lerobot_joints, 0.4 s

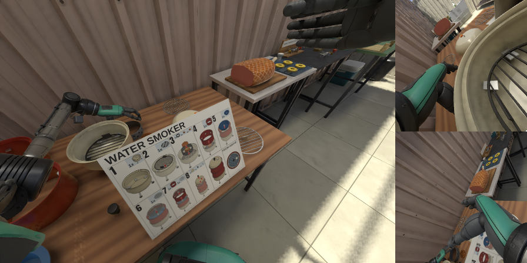R joints 67 60 -23 135 -120 64 -51, 489 -100 482, 39 91 -16, 89 -41 -18, 96, tips 15 -12 123, 21 106 124, 4 106 125, -13 107 122, -28 104 102. L joints 54 47 -14 44 90 -82 -81, 585 464 63, 12 -15 -98, -58 79 -19, 96, tips 15 26 115, 21 -119 118, 4 -119 117, -13 -120 114, -28 -116 93. Torso joints 200. Base. Head 10 36. Camera 164 15 508, 68 14 -72, 16 -99 -3
{"right_j1.pos": 67.4, "right_j2.pos": 60.1, "right_j3.pos": -23.4, "right_j4.pos": 135.1, "right_j5.pos": -119.6, "right_j6.pos": 64.0, "right_j7.pos": -51.3, "right_grip.pos": 100, "right_thumb_x.pos": 15.0, "right_thumb_y.pos": -12.0, "right_thumb_z.pos": 123.1, "right_index_x.pos": 21.1, "right_index_y.pos": 105.6, "right_index_z.pos": 124.2, "right_middle_x.pos": 4.0, "right_middle_y.pos": 106.3, "right_middle_z.pos": 125.3, "right_ring_x.pos": -12.5, "right_ring_y.pos": 106.7, "right_ring_z.pos": 121.6, "right_little_x.pos": -28.1, "right_little_y.pos": 104.4, "right_little_z.pos": 102.2, "left_j1.pos": 53.9, "left_j2.pos": 47.2, "left_j3.pos": -13.7, "left_j4.pos": 44.4, "left_j5.pos": 89.8, "left_j6.pos": -82.1, "left_j7.pos": -80.9, "left_grip.pos": 100, "left_thumb_x.pos": 14.9, "left_thumb_y.pos": 25.9, "left_thumb_z.pos": 115.5, "left_index_x.pos": 21.0, "left_index_y.pos": -118.7, "left_index_z.pos": 118.1, "left_middle_x.pos": 3.6, "left_middle_y.pos": -119.4, "left_middle_z.pos": 117.2, "left_ring_x.pos": -12.7, "left_ring_y.pos": -120.0, "left_ring_z.pos": 113.6, "left_little_x.pos": -28.2, "left_little_y.pos": -116.3, "left_little_z.pos": 93.1, "t1.pos": 200.0, "forward.pos": 0.0, "left.pos": 0.0, "turn_left.pos": 0.0, "pan.pos": 9.6, "tilt.pos": 35.6}

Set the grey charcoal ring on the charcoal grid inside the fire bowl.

{"right_j1.pos": 67.5, "right_j2.pos": 60.1, "right_j3.pos": -23.4, "right_j4.pos": 135.1, "right_j5.pos": -119.6, "right_j6.pos": 64.0, "right_j7.pos": -51.3, "right_grip.pos": 100, "right_thumb_x.pos": 14.9, "right_thumb_y.pos": -12.0, "right_thumb_z.pos": 123.1, "right_index_x.pos": 21.1, "right_index_y.pos": 105.6, "right_index_z.pos": 124.3, "right_middle_x.pos": 3.9, "right_middle_y.pos": 106.3, "right_middle_z.pos": 125.3, "right_ring_x.pos": -12.6, "right_ring_y.pos": 106.7, "right_ring_z.pos": 121.6, "right_little_x.pos": -28.1, "right_little_y.pos": 104.3, "right_little_z.pos": 102.2, "left_j1.pos": 53.7, "left_j2.pos": 46.8, "left_j3.pos": -13.6, "left_j4.pos": 43.4, "left_j5.pos": 89.7, "left_j6.pos": -81.7, "left_j7.pos": -81.9, "left_grip.pos": 100, "left_thumb_x.pos": 15.4, "left_thumb_y.pos": 25.5, "left_thumb_z.pos": 115.1, "left_index_x.pos": 21.2, "left_index_y.pos": -122.6, "left_index_z.pos": 115.2, "left_middle_x.pos": 3.6, "left_middle_y.pos": -119.4, "left_middle_z.pos": 117.2, "left_ring_x.pos": -12.7, "left_ring_y.pos": -119.9, "left_ring_z.pos": 113.6, "left_little_x.pos": -28.3, "left_little_y.pos": -116.4, "left_little_z.pos": 93.2, "t1.pos": 200.0, "forward.pos": 0.0, "left.pos": 0.0, "turn_left.pos": 0.0, "pan.pos": 9.6, "tilt.pos": 35.6}
